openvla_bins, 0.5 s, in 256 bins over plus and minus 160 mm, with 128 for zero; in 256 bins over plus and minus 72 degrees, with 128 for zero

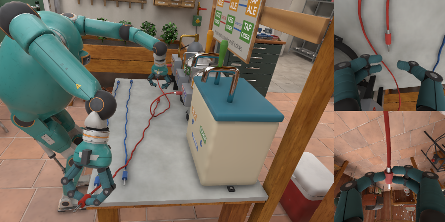R -193 217 528, -16 99 0, 98 15 -10, 11, tips 0 -15 129, 12 13 130, -12 12 131. L -44 -139 1277, -4 75 66, -98 -16 12, 29, tips 0 24 129, 12 -22 131, -12 -22 131. Base. Camera 1359, 8 -87 -49

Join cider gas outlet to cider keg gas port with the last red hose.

128 128 128 128 128 128 0 128 128 128 128 128 128 128 128 128 127 151 130 130 126 127 58 128 128 128 128 128 128 128 128 128 128 128 128
